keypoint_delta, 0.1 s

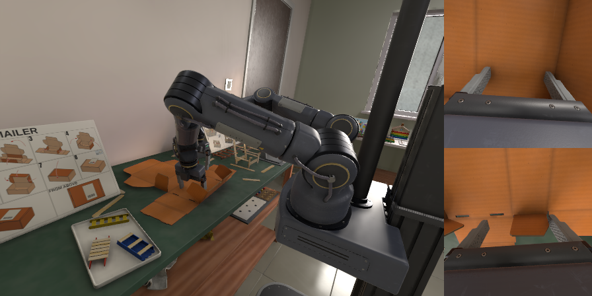R -90 413 992, 2 100 -1, -90 2 43, 109. L -83 444 806, 11 97 23, 90 0 -44, 98. Base. Camera 461, 3 30 95, 100 -9 0

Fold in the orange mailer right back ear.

R505482498509492496518508492 L500509499500499502498500498 B500500500
